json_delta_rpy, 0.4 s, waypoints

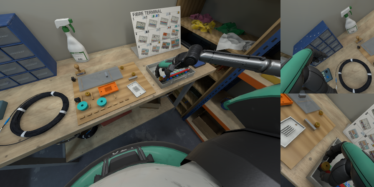R 440 -273 957, -1 0 -100, 93 37 -1, 30, tips 14 25 124, 24 69 125, 6 70 125, -10 40 59, -21 39 54. L 361 378 1301, 0 -1 -100, -99 -16 0, 96, tips 15 12 123, 21 -106 124, 4 -106 125, -13 -107 122, -28 -104 102. Base. Head -18 52. Camera 94 -23 1364, 54 -19 -82, -30 -95 2

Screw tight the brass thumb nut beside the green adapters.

{"right": {"position": {"x": 1.5, "y": -2.9, "z": 1.3}, "rotation": {"roll": 0.3, "pitch": -0.7, "yaw": 38.3}, "thumb": {"thumb_x": 0.1, "thumb_y": -0.7, "thumb_z": 0.0}, "index": {"index_x": 0.0, "index_y": 0.7, "index_z": -0.2}, "middle": {"middle_x": 0.0, "middle_y": 0.1, "middle_z": 0.0}, "ring": {"ring_x": 0.0, "ring_y": 0.1, "ring_z": 4.4}, "little": {"little_x": -0.4, "little_y": 1.1, "little_z": 4.6}}, "left": {"position": {"x": 0.7, "y": 0.0, "z": 0.0}, "rotation": {"roll": 0.0, "pitch": -0.3, "yaw": -0.4}}, "base": {"forward": 0.2, "left": 0.0, "turn_left": 0.0}}
